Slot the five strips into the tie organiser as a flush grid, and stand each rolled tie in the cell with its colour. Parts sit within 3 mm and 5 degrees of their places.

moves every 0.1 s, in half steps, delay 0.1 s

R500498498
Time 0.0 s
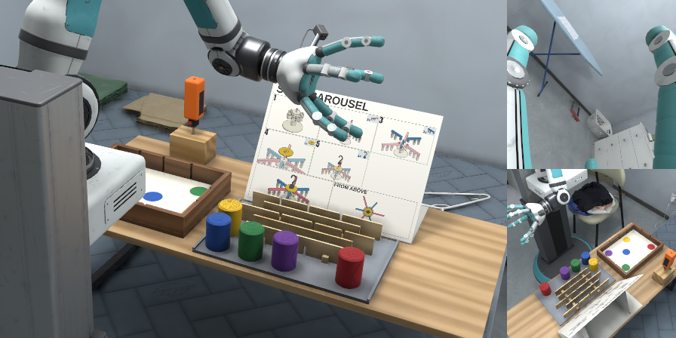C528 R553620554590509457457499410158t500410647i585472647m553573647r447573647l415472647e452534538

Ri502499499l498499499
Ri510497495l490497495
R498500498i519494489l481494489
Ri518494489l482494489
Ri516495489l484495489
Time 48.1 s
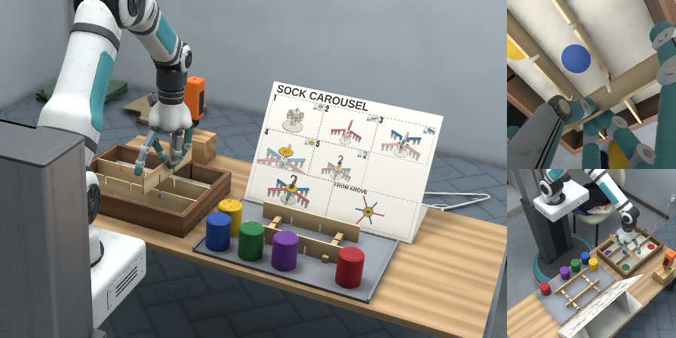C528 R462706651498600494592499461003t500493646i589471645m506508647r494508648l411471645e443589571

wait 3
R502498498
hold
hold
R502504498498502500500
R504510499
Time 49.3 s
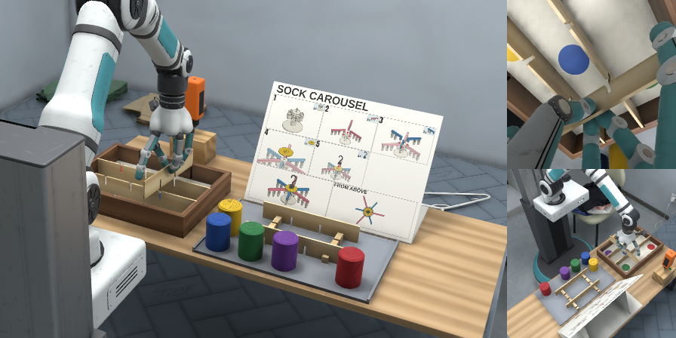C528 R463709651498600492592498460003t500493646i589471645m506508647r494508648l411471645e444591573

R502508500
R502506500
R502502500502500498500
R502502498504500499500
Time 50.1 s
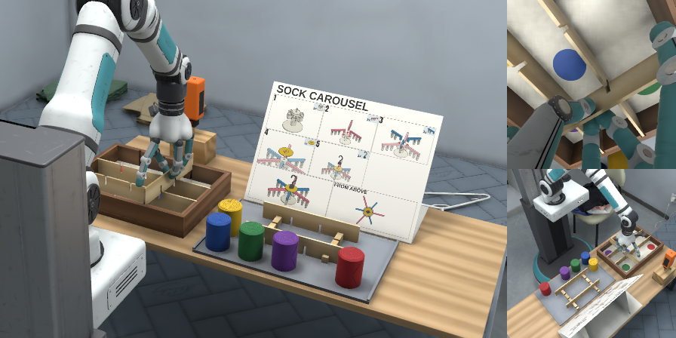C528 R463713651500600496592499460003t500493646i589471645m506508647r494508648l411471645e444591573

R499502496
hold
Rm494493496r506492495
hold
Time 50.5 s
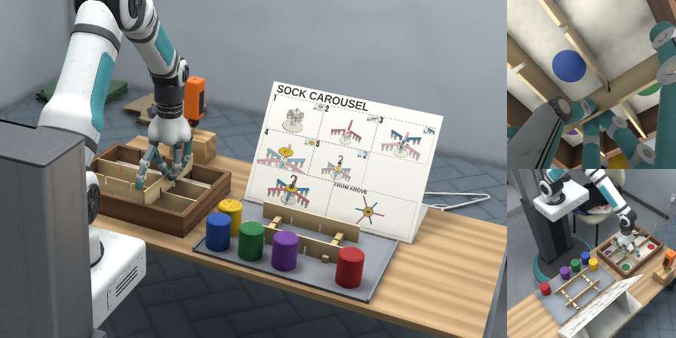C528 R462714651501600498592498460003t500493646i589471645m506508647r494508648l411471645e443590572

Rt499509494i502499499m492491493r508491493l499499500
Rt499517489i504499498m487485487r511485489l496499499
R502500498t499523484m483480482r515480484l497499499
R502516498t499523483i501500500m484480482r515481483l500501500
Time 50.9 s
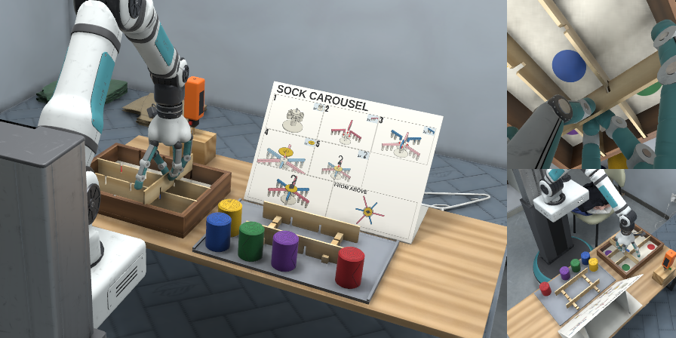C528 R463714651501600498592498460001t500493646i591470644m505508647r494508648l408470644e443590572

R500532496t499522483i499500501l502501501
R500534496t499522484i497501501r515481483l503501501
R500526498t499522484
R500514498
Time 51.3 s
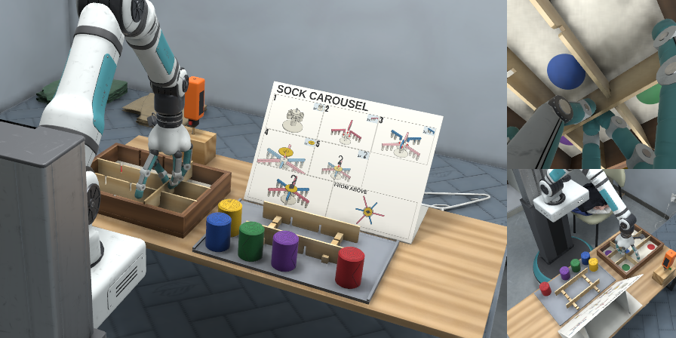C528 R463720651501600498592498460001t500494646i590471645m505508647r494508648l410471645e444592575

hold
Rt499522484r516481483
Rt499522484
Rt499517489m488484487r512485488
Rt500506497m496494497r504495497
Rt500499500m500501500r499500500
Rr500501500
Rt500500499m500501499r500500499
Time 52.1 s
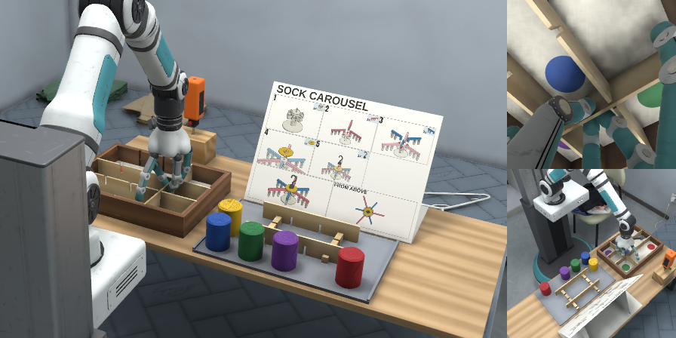C528 R462721651501600498592498460003t500493646i589471645m506509648r493509648l411471645e444593576

Rt500500499m500500499r500500499
Rt500497499i502500499m501502499r499502499l498499499
Rt500493500i509497496m503504499r497504499l491497495
Rt500490500i513496493m503504499r497505499l484495491
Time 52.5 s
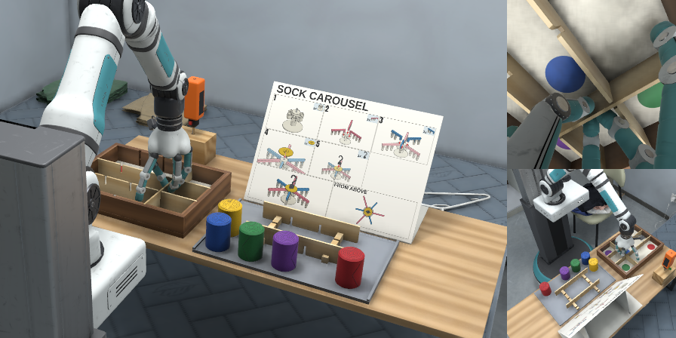C528 R462722651501600498592498460007t500491646i589471645m507510647r492510648l411471645e444593576

Rt500493501i516495490m504504500l484495490
Rt500497501i512496491m504504501r499502500l486495490
Ri511496491l495498496
R502496498i505498496m505504502l493498494
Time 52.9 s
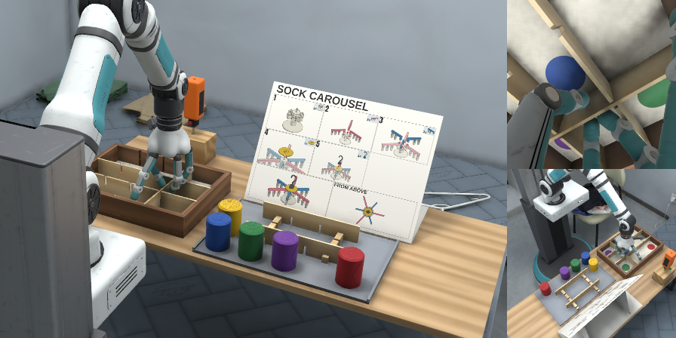C528 R462722651501600498592498460017t500482646i603467637m508512645r490514647l397467637e444593576

R502478498i507498494
R504458499504500500500i508498494m505504503l491498493
R511438489514506498500i510498492m501501501l491497493
R523430477525514493500i505499496m499499500l495498496
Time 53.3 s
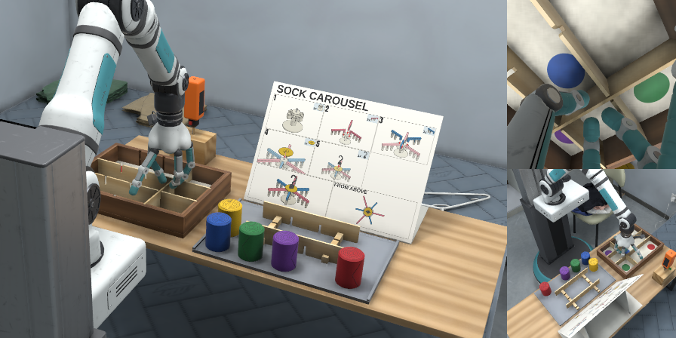C528 R463717651501600499592499460021t500482647i608465633m512516647r490514647l391465633e444591574

R539432465533524492500m498498499
R554442456537534493500m498498499l501500501
R565454452537540495500
R571464446535542496500
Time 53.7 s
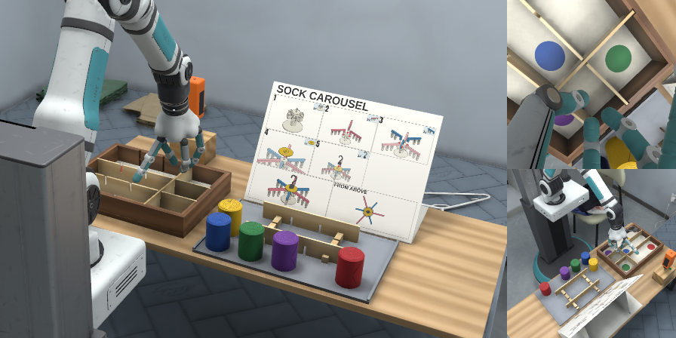C528 R471703645508597522583505445020t500482647i613464629m511515647r490514647l387463628e442579555

R578472443531546498500
R580478442526548501500i499500500
R582484440519548506500
R584486438513550508500
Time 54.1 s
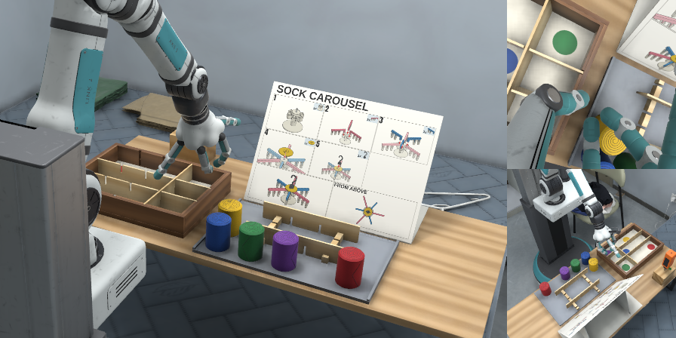C528 R488696634520590540560521423019t500482647i613464629m511514647r490514647l387463629e442573540

R586492438507550509500
R586496440502550512500i499500501
R586500442498550514500
R584504444494550515500
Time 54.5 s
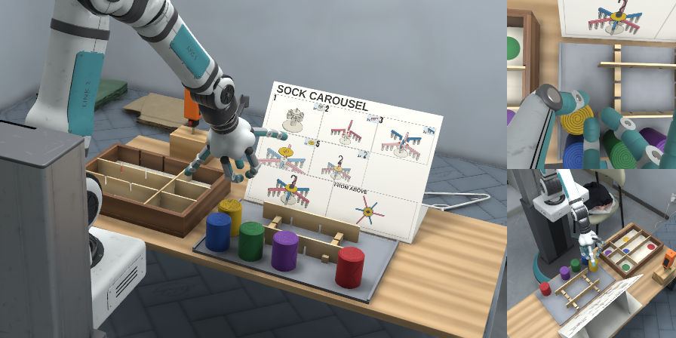C528 R507695621527589537524531408019t500482647i612464629m511514647r490514647l387463629e444572536

R581510446488548517500i500500501
R577516447486546518500
R570524452484544518500i501500499
R562528459482538516500
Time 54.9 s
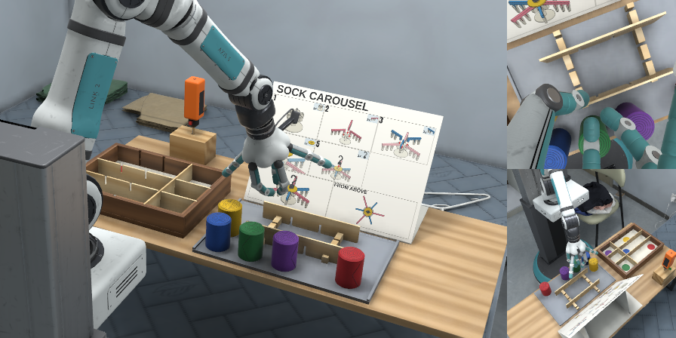C528 R526697608526595520485524404019t500482647i613463629m511514647r490514647l387463629e452575539

R544534471482528514500
R526536483485518510500i503499497
R511522491491508505500i504499496
Ri504499496
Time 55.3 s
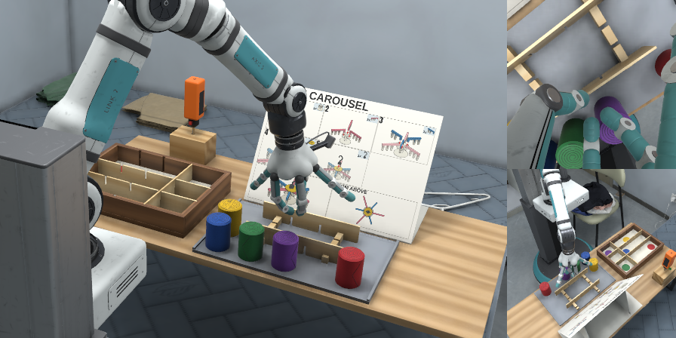C528 R536705602518598503462509408019t500482647i609465632m511514647r490514647l387463629e464581547

Ri504499496
hold
hold
hold
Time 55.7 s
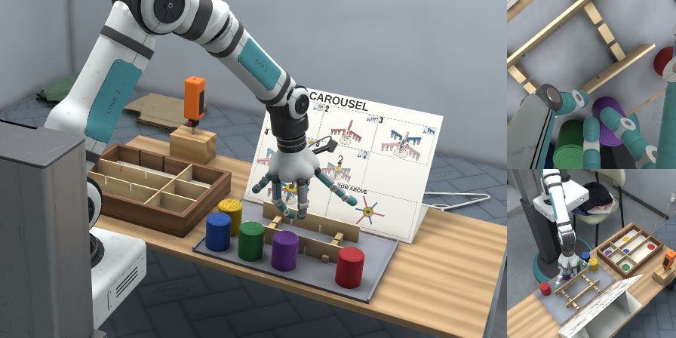C528 R536706601517599501461508408019t500482647i611464631m511514647r490514647l387463629e464582547

hold
R498500500
hold
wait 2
R500506500495502505500
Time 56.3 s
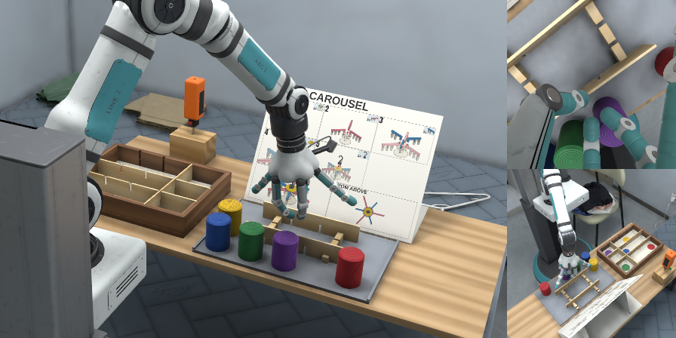C528 R536706601517599501461508408019t500482647i611464631m511514647r490514647l387463629e464582547

R500514500493502511500
R500518500490500513500
R500516498490500513500
R500516500488500515500
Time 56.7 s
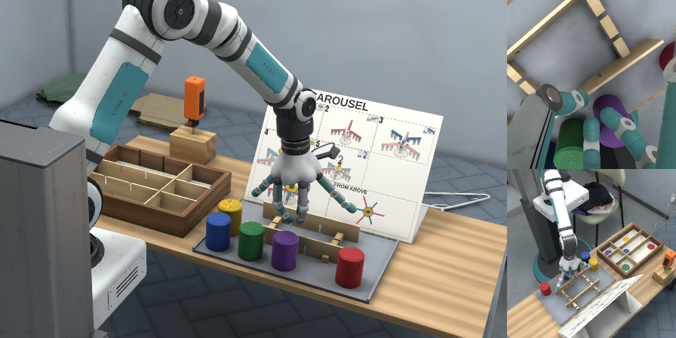C528 R536709602509599495460499408019t500482647i611464631m511514647r490514647l387463629e468585550

R500516500488502515500
R500518500490502515500
R500518498490500515500
R502524498490500513500
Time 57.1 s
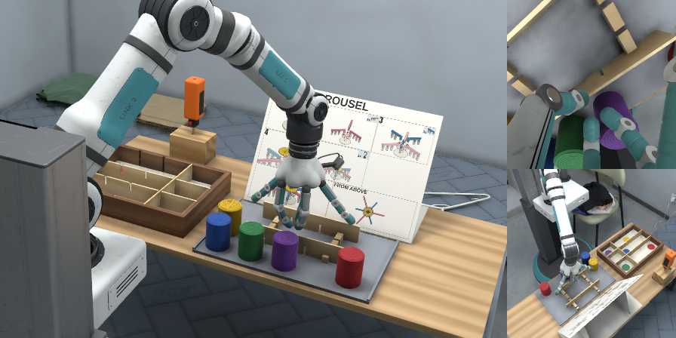C528 R536713602498599486460487409019t500482647i611464631m511514647r490514647l387463629e474591555

R500532500491502511500
R498534500
R498530500
R500516498
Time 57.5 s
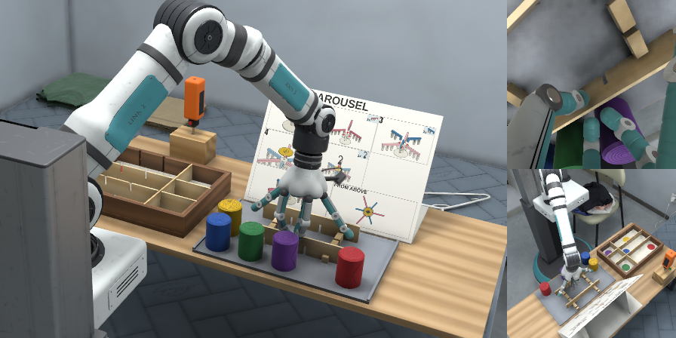C528 R536721602491598481461479410019t500482647i611464631m511514647r490514647l387463629e479598560

hold
hold
hold
Rt500504500i502499498m498497500r502497500
Rt500506500m497496500r503495500
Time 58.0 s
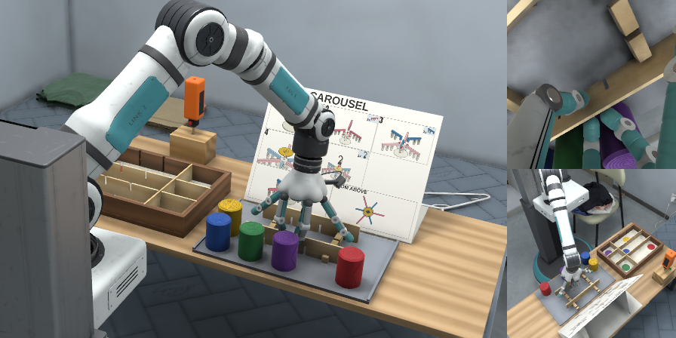C528 R536722602491598481461479410019t500482647i611464631m511514647r490514647l387463629e480599560

Rm497496500r503495500
Rt500506500m496496500r504495500
Rt500506500m496496500r504495500
Rt500506500m496495500r504495500
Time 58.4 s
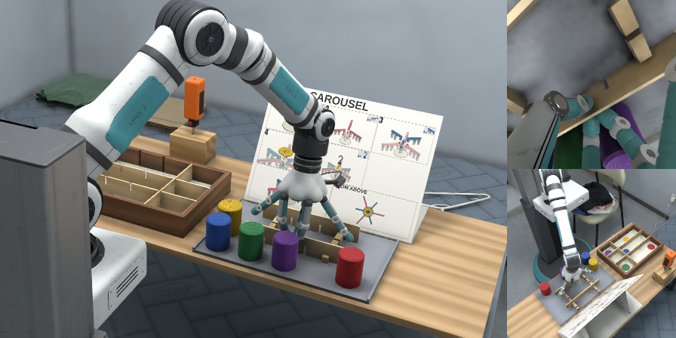C528 R536722602492598481461479410007t500489647i611464631m507510647r493509648l387463629e480599560

Rt500501499m495494501r504495501
Rt500503498m496495500r503496497
Rt500506496i500500499m496495495r505494495l502501501
Rt500510495i496501503m495494493r506493493l505502505
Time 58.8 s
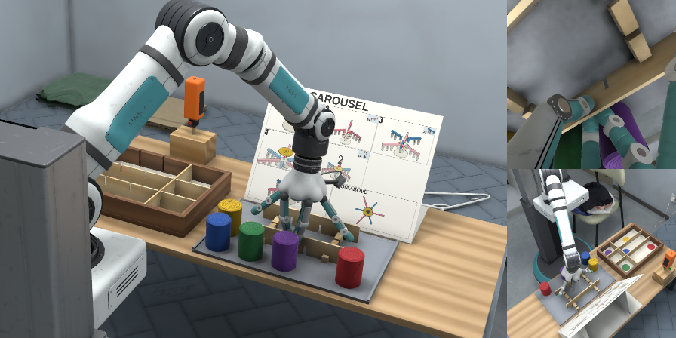C528 R536722602492598481461479410003t500491647i611464631m506507650r493507649l387463629e480599560

R498492498t500509495i494502505l506502505
R498480498t500508496i494502505l506502505
R498466500t500507496i496501503l507503506
R498454500l505502504
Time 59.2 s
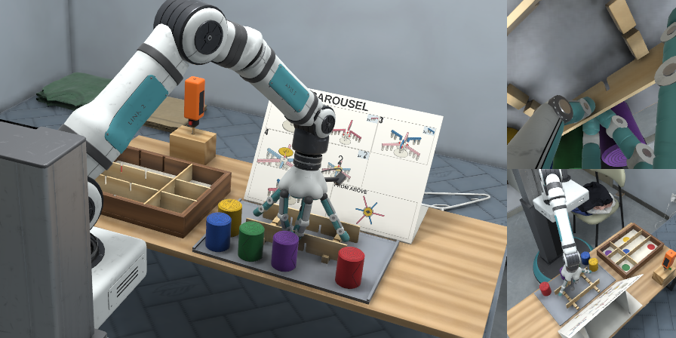C528 R536719602492598481461479410003t500492647i602467638m507508648r494508648l396466637e479598560

R498444498i499500501m495494496
R500434498
R500434498
R498442498
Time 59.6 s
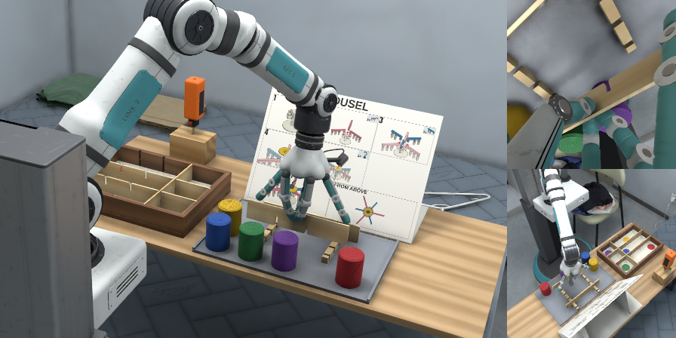C528 R536706602492598481461480410002t500492647i600467640m506508648r494508648l399468640e476593556

R498460498
hold
R500496500
Ri499500501l501500501
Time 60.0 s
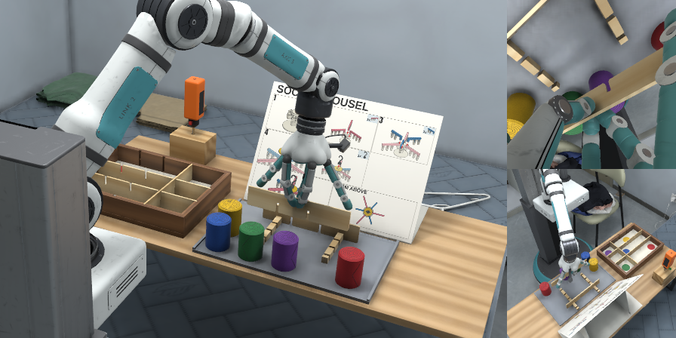C528 R536700601492598481461479410003t500492647i600467640m506508648r494508648l399468640e473590554

hold
R492496503502496498500
R479494509508490497500
R466492518517484494500
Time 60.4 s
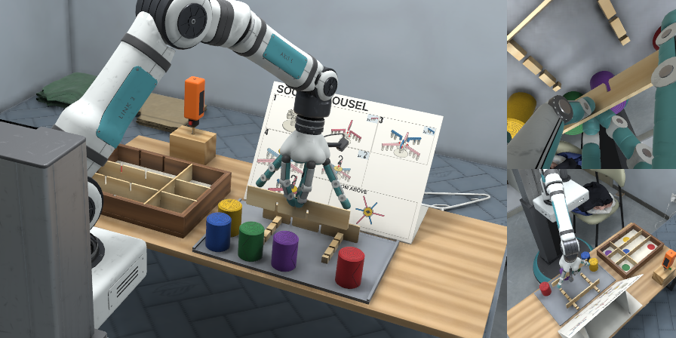C528 R535700602493598483463481409003t500492647i598468641m506508648r494508648l401468640e473590554

R453492524523478493500
R439492533527470493500
R429494539531464496500
R422496545531462498500
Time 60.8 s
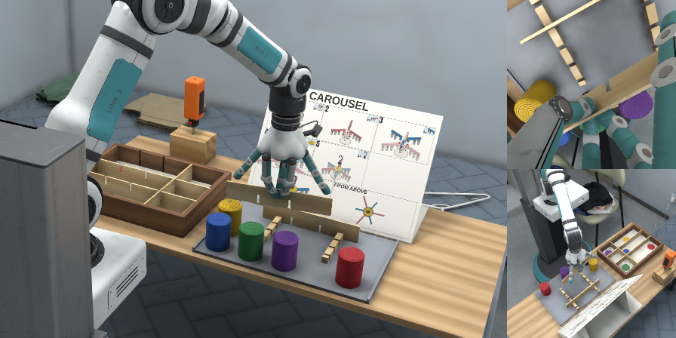C528 R523698609499600500481500402003t500492647i598468641m506508648r494508648l401468640e464583550

R417496548530460500500
R415496550526458503500
R417498552520458504500
R417500552515456506500
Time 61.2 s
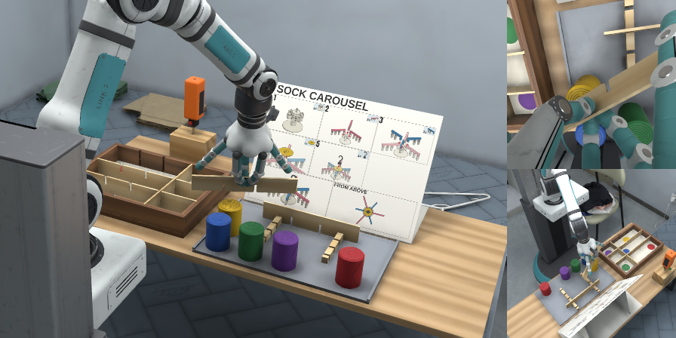C528 R505698621496598519512520403003t500492647i598468641m506508648r494508648l401468640e455578545

R417500552509456505500
R417498552503458504500m496495496r507493494
R415500554498458502500
R415502554492456499500
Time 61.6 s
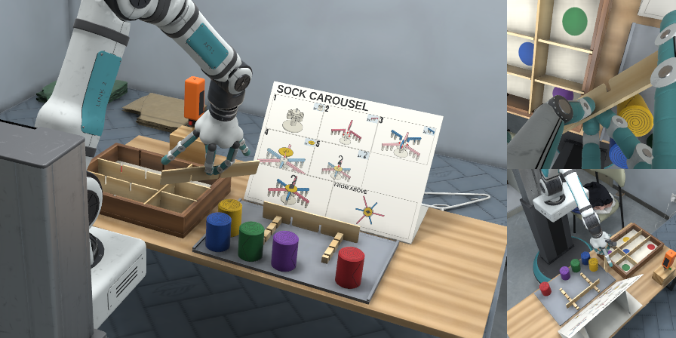C528 R486698633486597521542525413003t500492647i598468641m507508648r494508648l401468640e451578549

R417502554488456497500
R417502554487458492500
R415504554485458488500
R415506552486458486500
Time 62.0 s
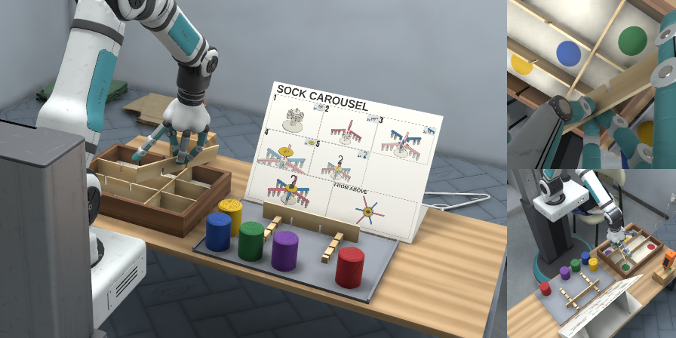C528 R467699645486599506570514430003t500493647i598468641m507508648r494508648l401468640e447582559

R419508550486460484500
R430510544488464484500
R441514537490468485500
R454516528494476487500
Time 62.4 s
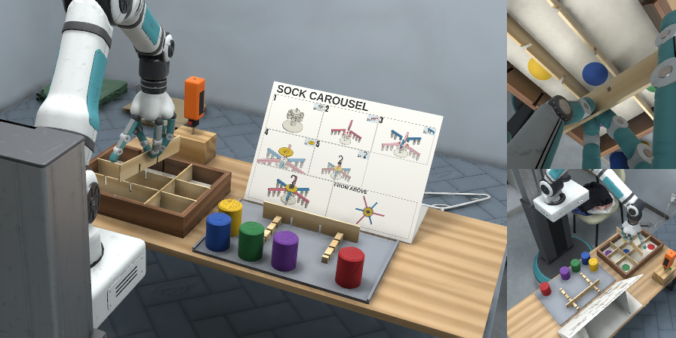C528 R450702655499600493588498453003t500493647i598468641m507508648r494508648l401468640e439588571

R469516518495484491500
R485512508499492496500
R494506501t501507496m495496497r506492495
hold
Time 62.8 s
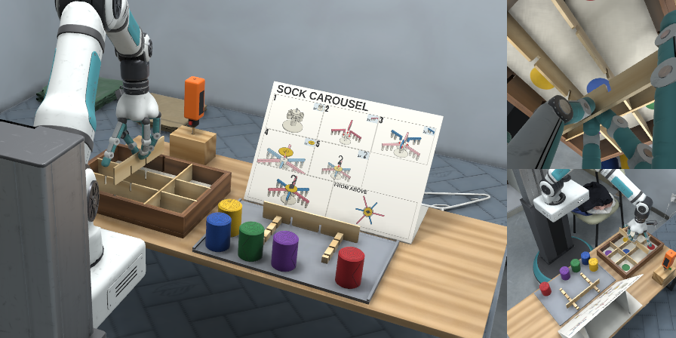C528 R444706659506599490592491463003t500493647i598468641m507508648r494508648l401468640e434592577

R502498496500500500500t501507496m495494496
hold
R502500498500500502500
R502508498501502504500
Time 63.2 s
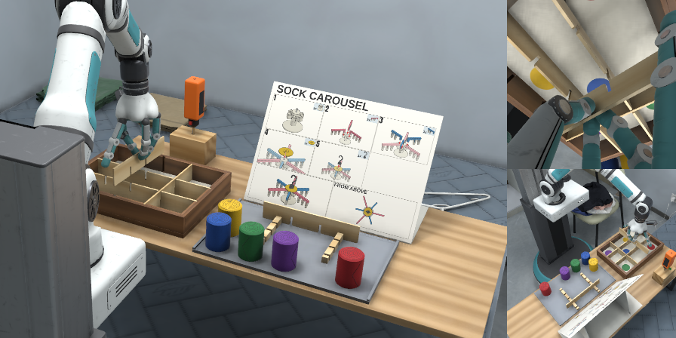C528 R444706659506599490593491463003t500493647i598468641m507508648r494508648l401468640e434593577

R504514497501502504500
R502514496500500504500
R500514498498500502500t501507496m494494495
R500514500496500501500
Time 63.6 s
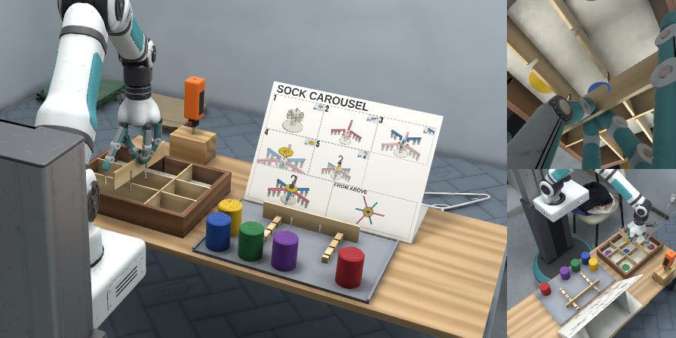C528 R444709659503599490592494462003t500493647i598468641m507508648r494508648l401468640e435594578

R502510500
R504506500
R502502500
R500502500502500498500
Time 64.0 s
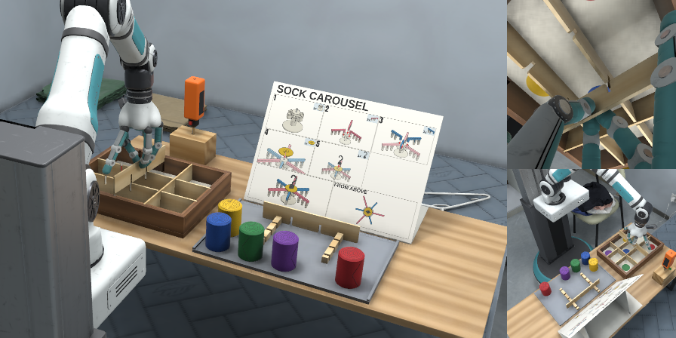C528 R444711660502599488592493463003t500493647i598468641m506508647r494508648l401468640e435596580

R500502498506500499500
R500504496508500497500
R501506494508500497500
R499506494508500497500
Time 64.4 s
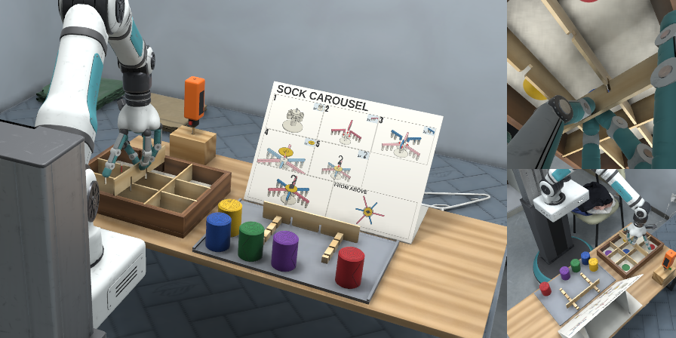C528 R444713659504600492592493462003t500493647i598468641m506508647r494508648l401468640e435595579

R499504496
R500500496502500498500
hold
hold
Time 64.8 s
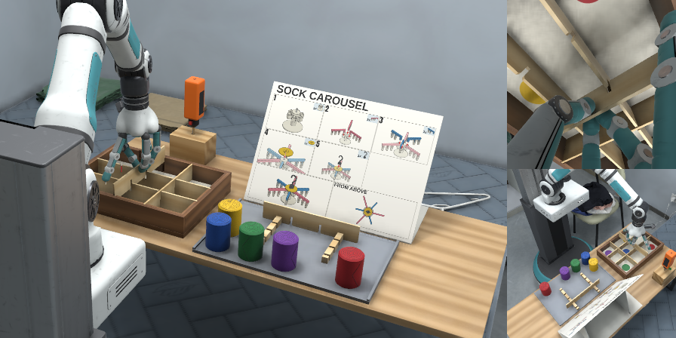C528 R444714659506600495592493462003t500493647i598468641m506508647r494508648l401468640e434593578

hold
Rt501507496m494494495r505491494
hold
R502498496
hold
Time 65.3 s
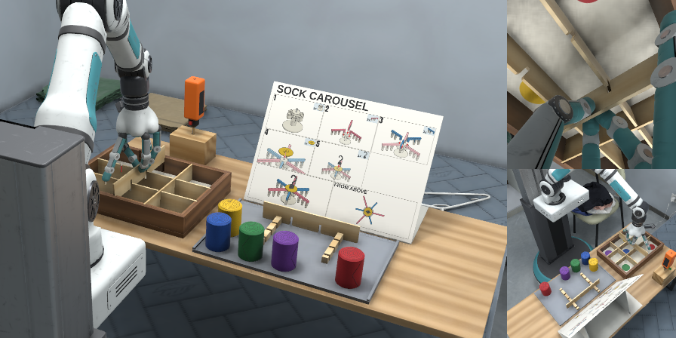C528 R444714659506600495592493462002t500492647i598468641m506508647r494508648l401468640e434593578

hold
hold
Rt501513492i503499498m491490492r509487491l498499499
R502500498498500502500t501520486i504499497m487485487r513482485
R502516498t501523484i503499498m485482485r515479483
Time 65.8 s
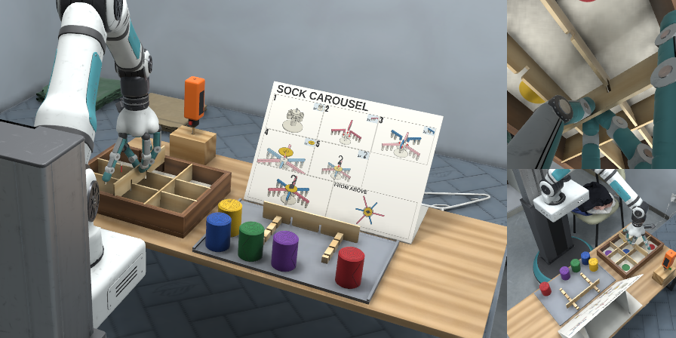C528 R444714659506600495592493462002t500493647i598468641m506508647r494507648l400468640e434593578

R502532498t501523484i501500499
R500534498t501522484l499500500
R500528496t501522484
R502514496t501522484i497501502
